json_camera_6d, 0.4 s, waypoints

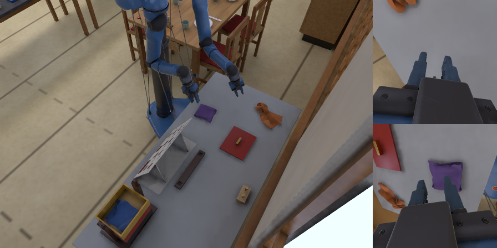R 56 -153 1734, 34 71 62, -84 -6 54, 32. L 380 -220 1918, 35 58 73, -90 42 10, 30. Base. Camera 1531, 0 -58 -82
{"right": {"position": [0.056, -0.153, 1.734], "rotation": [-0.421, 0.700, -0.577, -0.842, -0.063, 0.536], "gripper": 0.032}, "left": {"position": [0.380, -0.220, 1.918], "rotation": [0.247, 0.697, -0.674, -0.902, 0.419, 0.103], "gripper": 0.030}, "base": [0.000, 0.000, 0.000]}

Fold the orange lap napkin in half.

{"right": {"position": [0.056, -0.153, 1.734], "rotation": [-0.421, 0.700, -0.577, -0.842, -0.063, 0.536], "gripper": 0.032}, "left": {"position": [0.425, -0.210, 1.913], "rotation": [-0.208, 0.734, -0.646, -0.835, 0.211, 0.508], "gripper": 0.030}, "base": [0.000, 0.000, 0.000]}
